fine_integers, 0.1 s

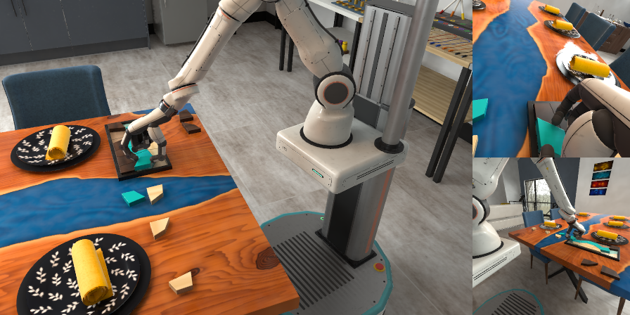R 583 -307 33, 17 19 -97, 76 -65 0, 23, tips 24 36 155, 24 97 157, 9 64 89, -14 61 79, -31 59 72. Base. Camera 897 762 798, -44 -69 -57, -84 54 0
58314,-30674,3281,-27351,-12710,-3538,2284,2410,3607,15478,2373,9657,15677,900,6384,8897,-1420,6116,7934,-3108,5920,7182,0,0,0

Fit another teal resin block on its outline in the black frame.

58291,-30801,2971,-27365,-12712,-3556,781,2386,4373,15263,2483,8915,15439,903,6387,8888,-1441,6153,7891,-3039,5896,7259,-2,13,1
